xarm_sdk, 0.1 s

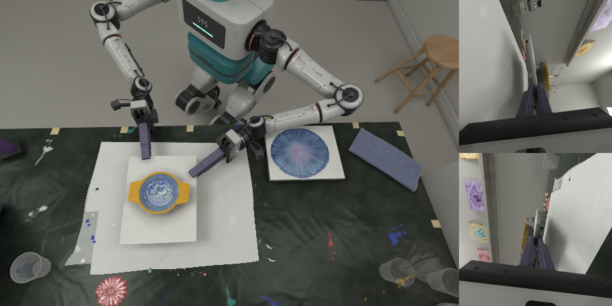R 609 201 74, 61 79 -2, -3 0 -100, 10. L 550 346 75, 99 -14 -2, 2 0 100, 10. Camera 717 562 809, -36 -23 -90, -66 75 7
right.set_servo_cartesian([608.6, 201.2, 74.1, -91.2, 1.1, -37.4])
right.set_gripper_position(67)
left.set_servo_cartesian([550.0, 345.7, 74.5, 91.3, 0.4, 81.7])
left.set_gripper_position(66)

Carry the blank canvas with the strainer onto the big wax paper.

right.set_servo_cartesian([605.6, 208.9, 66.6, -94.6, 3.5, -38.1])
right.set_gripper_position(44)
left.set_servo_cartesian([545.3, 353.7, 69.3, 93.9, -0.4, 82.0])
left.set_gripper_position(0)
